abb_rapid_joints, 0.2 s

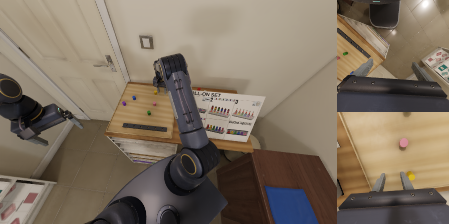R joints 3 56 -28 63 5 58 27, 589 -378 72, 0 0 -100, 75 67 0, 42. L joints -16 13 4 95 -20 80 25, 413 167 324, 0 0 -100, 0 100 0, 110. Torso joints 587. Base. Head -35 55. Camera 32 -42 740, 47 -33 -82, -58 -82 0
T_ROB_R: MoveAbsJ [3.2,55.9,-28.5,62.7,4.9,58.0,27.2], vmax, fine, tool0;
T_ROB_R: g_MoveTo 42.3;
T_ROB_L: MoveAbsJ [-15.8,12.8,4.0,95.4,-20.1,79.6,24.7], vmax, fine, tool0;
T_ROB_L: g_MoveTo 110.0;
Set_torso [586.8];
Set_base [0.0,0.0,0.0];
Set_head [-35.2,55.1];

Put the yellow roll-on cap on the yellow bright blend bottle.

T_ROB_R: MoveAbsJ [4.1,63.0,-27.8,47.7,5.7,66.2,30.5], vmax, fine, tool0;
T_ROB_L: MoveAbsJ [-15.7,12.8,4.0,95.3,-20.1,79.6,24.7], vmax, fine, tool0;
